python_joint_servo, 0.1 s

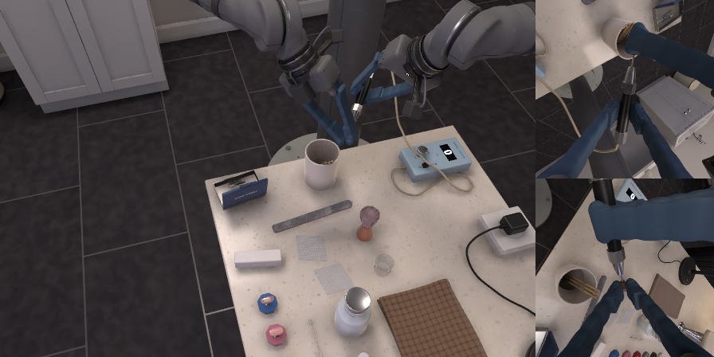R joints 81 20 -90 91 -105 61 -119, 541 112 933, 5 58 -81, 16 80 58, 4. L joints 70 51 -72 108 -98 91 -150, 444 118 961, -22 -54 -81, 14 -84 53, 17. Camera 1153 206 1611, -55 -23 -80, -36 93 -2
right.servo_j([1.412, 0.347, -1.578, 1.583, -1.832, 1.064, -2.078])
right.gripper.move(0.004)
left.servo_j([1.218, 0.886, -1.261, 1.885, -1.710, 1.589, -2.624])
left.gripper.move(0.017)

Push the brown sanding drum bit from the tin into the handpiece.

right.servo_j([1.414, 0.352, -1.579, 1.596, -1.836, 1.064, -2.068])
right.gripper.move(0.000)
left.servo_j([1.218, 0.886, -1.260, 1.884, -1.709, 1.590, -2.624])
left.gripper.move(0.000)
